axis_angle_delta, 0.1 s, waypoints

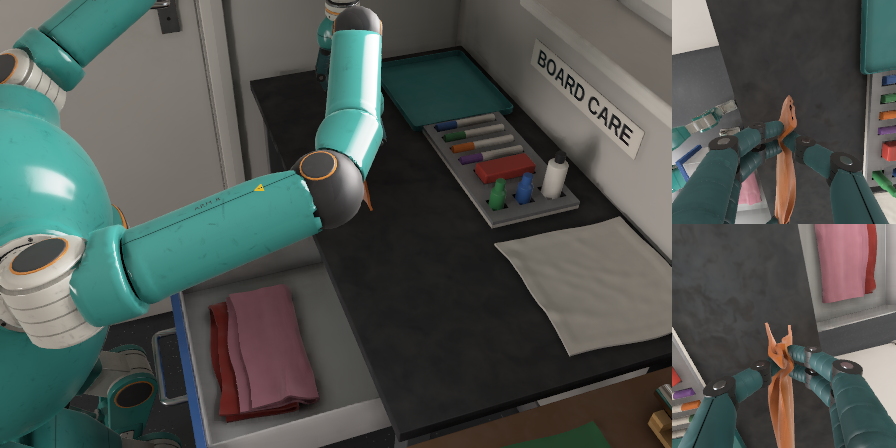R 567 -12 943, -1 1 -100, -95 32 1, 3, tips 0 -10 143, 12 10 145, -12 11 145. L 627 171 964, -1 -1 -100, 95 -33 -1, 0, tips 0 7 143, 12 -8 145, -12 -8 145. Base. Camera 183 -819 1622, 29 67 -68, 91 -40 -1

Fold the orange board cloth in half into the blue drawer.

right position: 0.0 0.1 0.0; rotation: -0.81 0.25 -0.54 0.2; gripper: 0.0; thumb: 0.0 1.8 -0.9; index: 0.0 -1.3 -0.6; middle: 0.0 -1.4 -0.6
left position: 0.0 0.1 0.0; rotation: 0.58 0.81 0.05 0.8; thumb: 0.0 -1.7 -0.9; index: 0.0 1.4 -0.6; middle: 0.0 1.3 -0.6
base: -1.1 -1.4 -1.7
